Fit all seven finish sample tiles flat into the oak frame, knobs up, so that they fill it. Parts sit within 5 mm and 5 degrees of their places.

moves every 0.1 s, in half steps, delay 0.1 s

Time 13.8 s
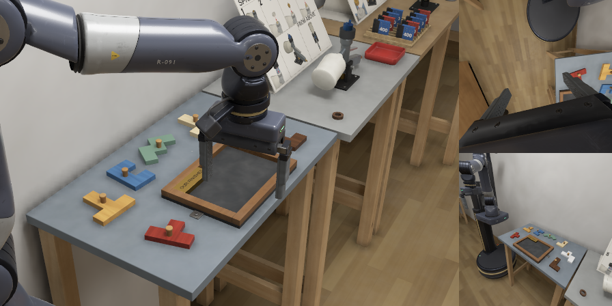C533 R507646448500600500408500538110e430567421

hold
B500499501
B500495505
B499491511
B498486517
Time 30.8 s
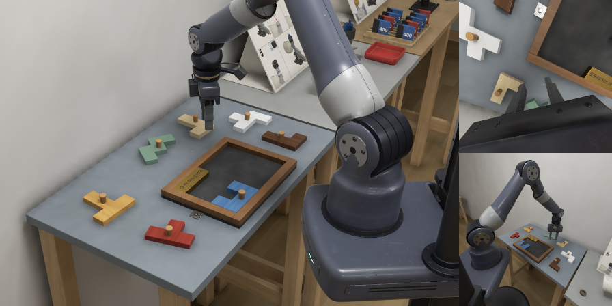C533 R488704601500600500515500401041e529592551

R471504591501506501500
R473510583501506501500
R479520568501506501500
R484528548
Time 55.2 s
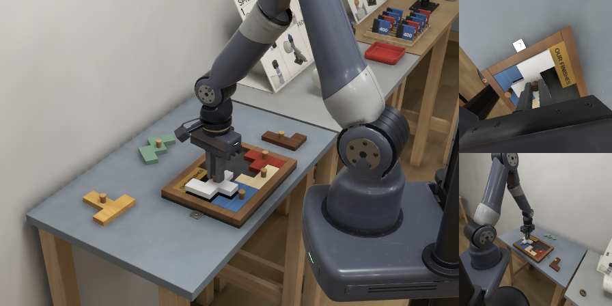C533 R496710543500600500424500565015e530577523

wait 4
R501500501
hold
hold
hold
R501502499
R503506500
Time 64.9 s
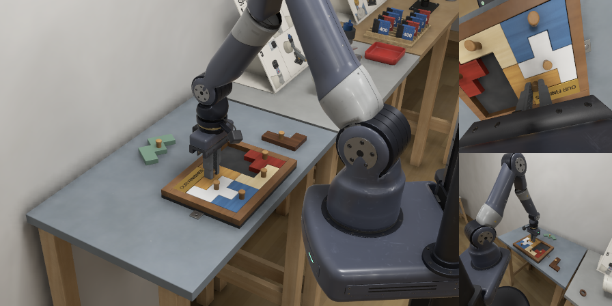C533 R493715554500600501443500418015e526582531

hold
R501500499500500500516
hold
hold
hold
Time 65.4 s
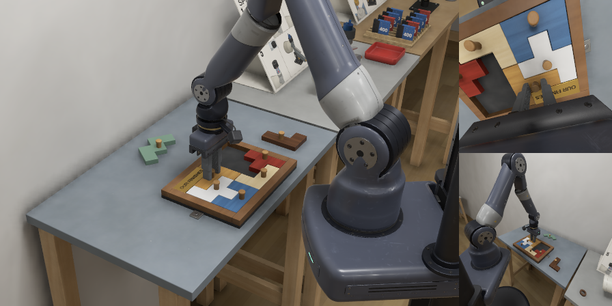C533 R493715554500600501443500418031e526582531

hold
hold
R501488501
R501470501
R494458506500498500510
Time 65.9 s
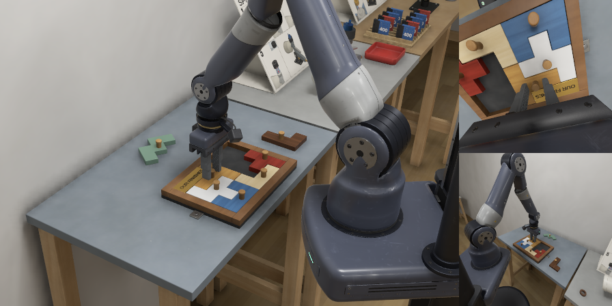C533 R493712554500600501443500418031e528580529

R482458519
R465468536500496500500
R453480552500492500500
R440488565500490500500
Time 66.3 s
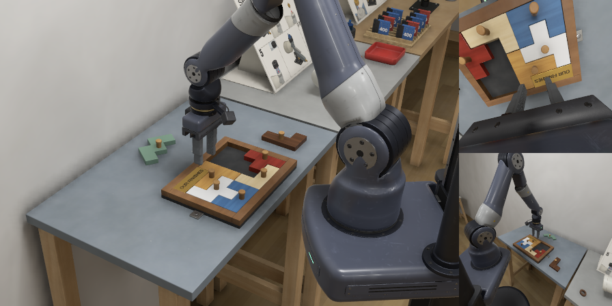C533 R486705562500600501446500416041e529580530

R433496569500490500500
R429500574500490500500
R431500575500490500500
R434504572500490500500
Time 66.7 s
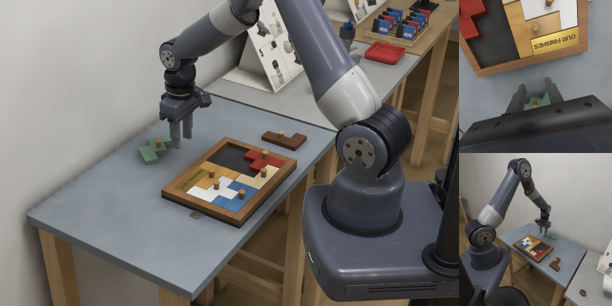C533 R471704578500600500452500412041e520590539

R439512563501490501500
R450520552501492501500
R465528539501494501500
R481526523
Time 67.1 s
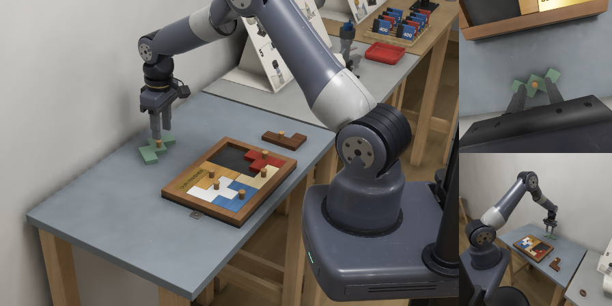C533 R460709590500600500458500409041e513601546

hold
R500500500500500500500
hold
hold
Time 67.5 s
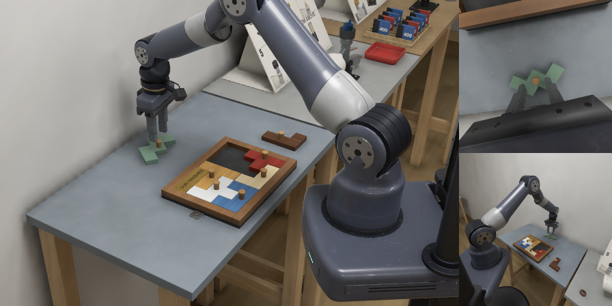C533 R459710591500600500458500409041e512603547

R501514499
R503530497
R503532497
R501524499
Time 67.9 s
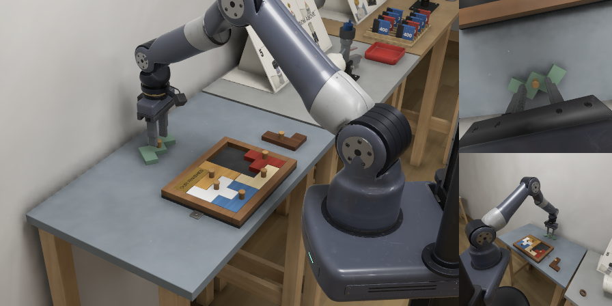C533 R459715591500600500458500409041e511606548

R501512499
hold
hold
R501498499500500500460
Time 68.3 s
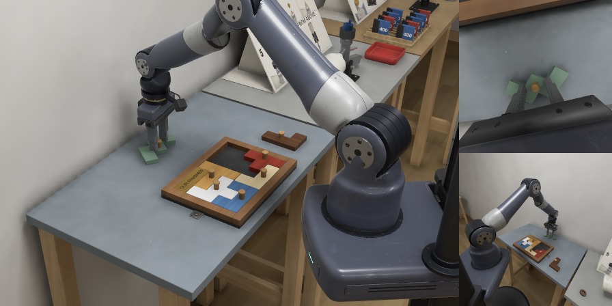C533 R459717591500600500458500409041e510607548

hold
hold
hold
hold
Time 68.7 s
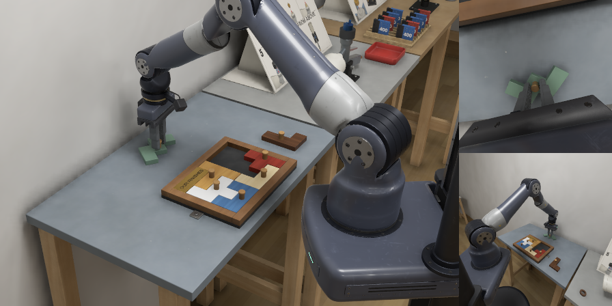C533 R459717591500600500458500409015e510607548

hold
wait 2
R501482501
R504464499
R517448494501494501500
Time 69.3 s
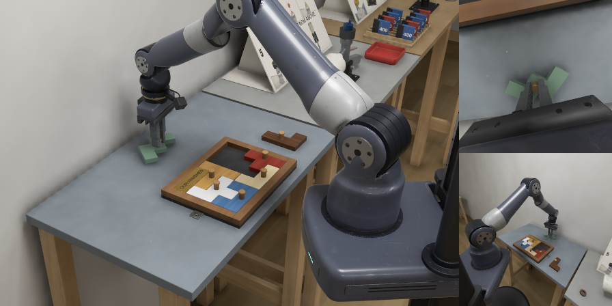C533 R459713591500600500458500409015e511604547

R534444488500488500500
R556446482500482500500
R573456476500478500500
R584470470500474500500
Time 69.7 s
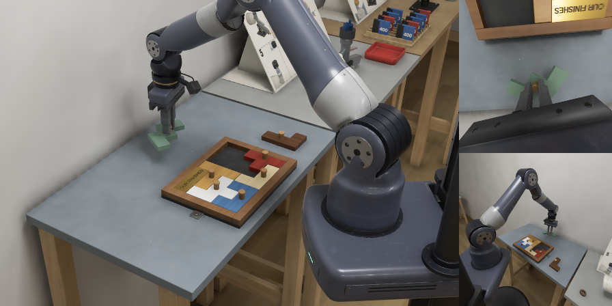C533 R473702586499600501473501404015e521592543

R591484469499470499500
R591494469499470499500
R593498467500470500500
R593498467501470499500
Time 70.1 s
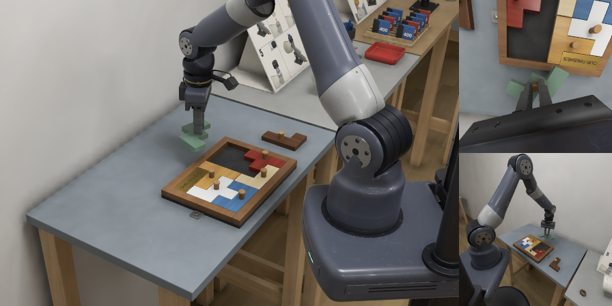C533 R493701579499600500496500400015e532582538

R591498469501470499500
R586500471499472499500
R576504473499476499500
R555512481500482500500
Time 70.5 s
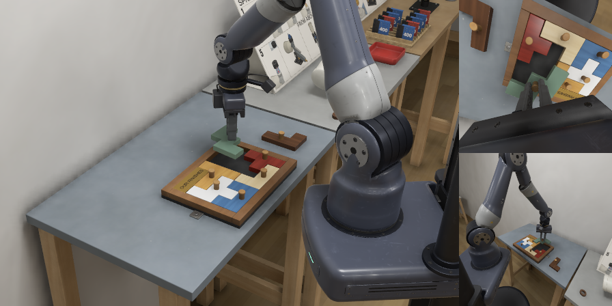C533 R509701573500600500514500401015e542576534

R538522487500488500500
R520530494
R507534498500498497500
R500528500
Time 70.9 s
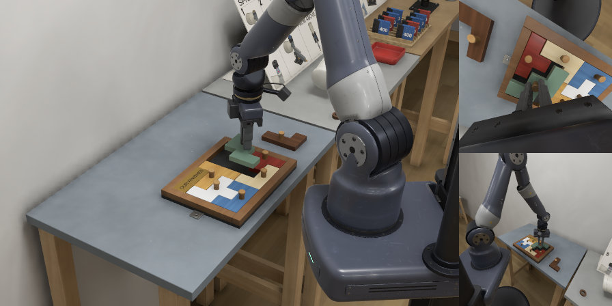C533 R514707572500600500520500402015e541577536

R499520499
R500510500
hold
hold
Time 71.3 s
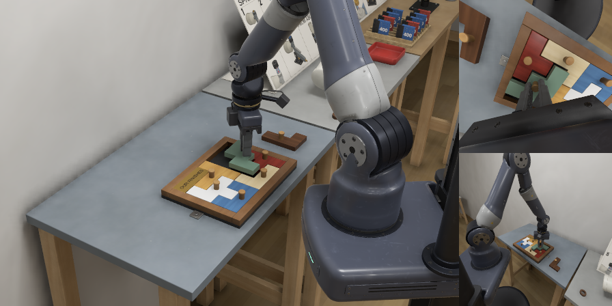C533 R514710572501600500520500402015e539579538

hold
R501502499
R501504499
R501506499
R501508499
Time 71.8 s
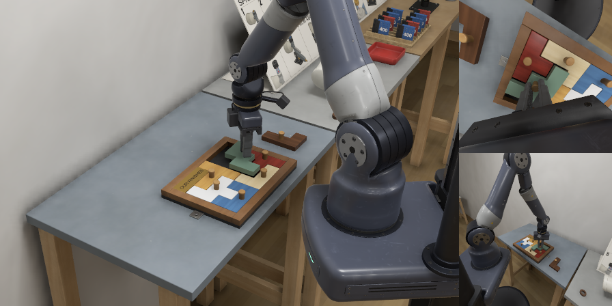C533 R514711572501600500520500402015e539579539

R501510499
R501510499
R501508499
R503508500
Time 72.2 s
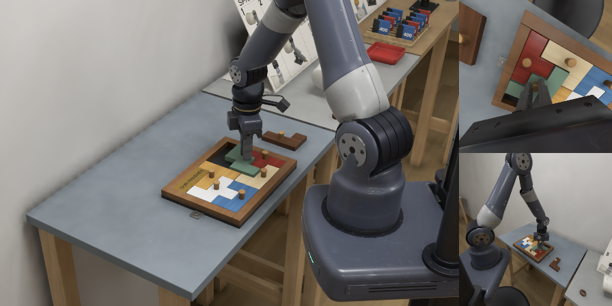C533 R514714571501600500520500402015e538581540

R503506500
R501504499
hold
hold
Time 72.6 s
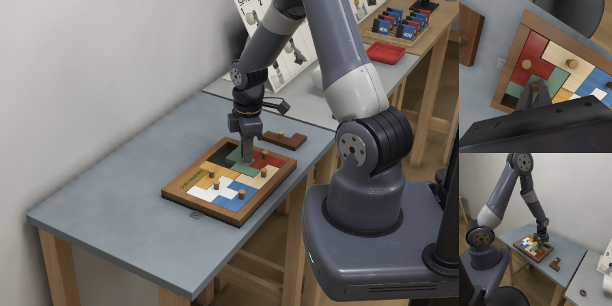C533 R514715571500600500520500402015e537581541

R500500500500500500515
hold
hold
hold
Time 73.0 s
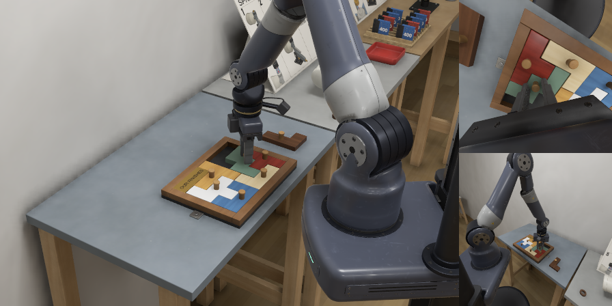C533 R514715572500600500520500402030e537581541

R501496499
R501480499
R501462501500500500510
R512458514
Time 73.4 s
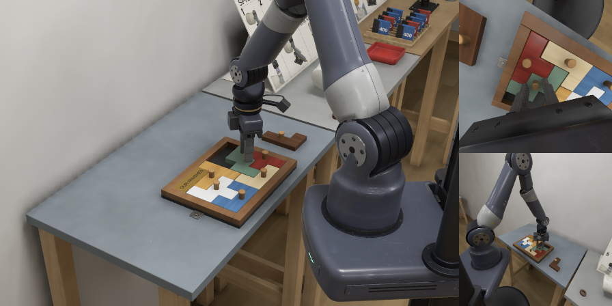C533 R514711572501600500520500402031e540579538

R523464528
R538474547500498500500
R551482563
R558492572500498500500
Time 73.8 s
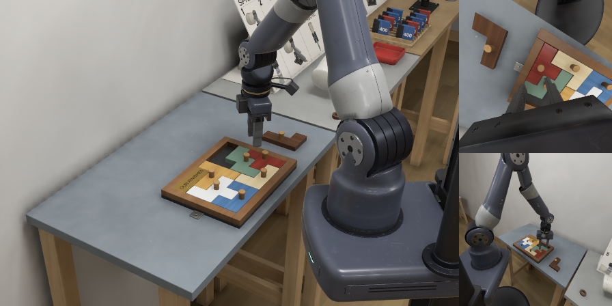C533 R524704583500600500521500402040e546577539

R561500578
R558508572500498500500
R552516564
R539526546
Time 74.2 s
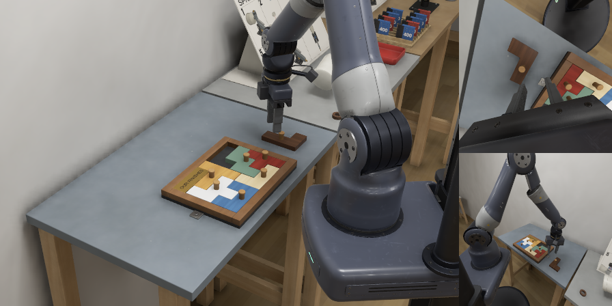C533 R536707599500600500522500402040e552581549

R526530531
R513520515
hold
hold
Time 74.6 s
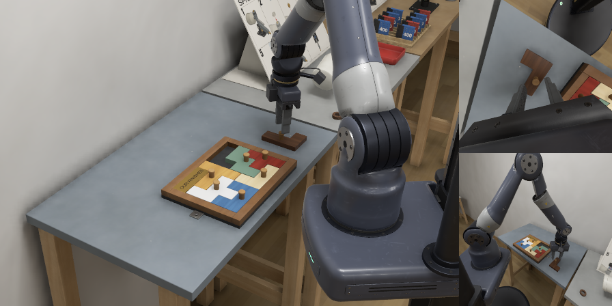C533 R539710602500600500522500402040e553584554

hold
hold
hold
R499498499
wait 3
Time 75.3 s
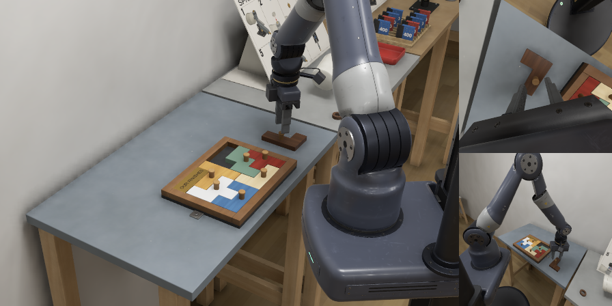C533 R538710602500600500522500402040e553584553

R500516497
R500532497
R500532497
R499524499
R499514499
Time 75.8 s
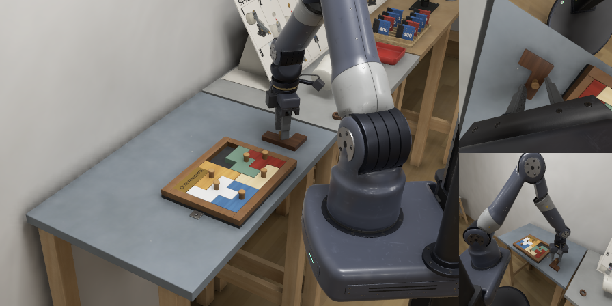C533 R538716601500600500522500402040e552587557

hold
hold
R501498499500500500460
hold
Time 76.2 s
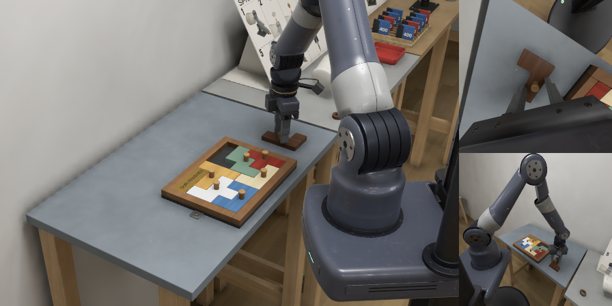C533 R538717601500600500522500402040e551588558

hold
hold
hold
hold
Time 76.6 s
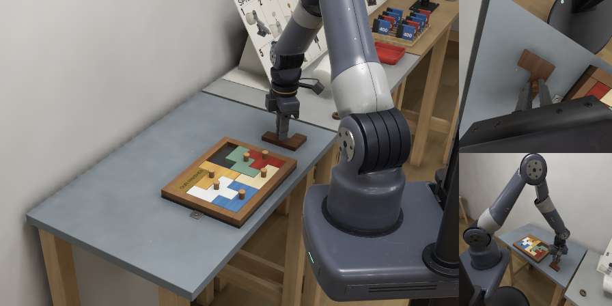C533 R538717601500600500522500402015e551588558

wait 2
R500482500
R499464499501502501500
R486450492501516501500
R471444484500532500500
